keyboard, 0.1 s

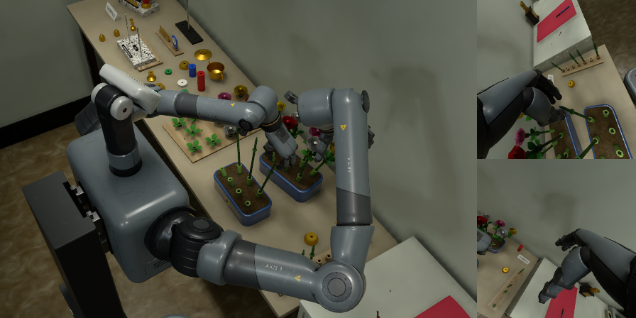R 242 967 877, 0 100 0, 83 0 56, 96, tips 17 -13 122, 29 106 124, 6 107 125, -18 107 121. L 124 1274 1096, -13 96 23, -80 -24 56, 22, tips 17 -28 124, 25 -66 125, 6 -66 125, -13 -40 66. Base. Camera 2333, 1 76 65, 100 -1 0

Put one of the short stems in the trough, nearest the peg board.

L> d6 r3 s14 k1 e2
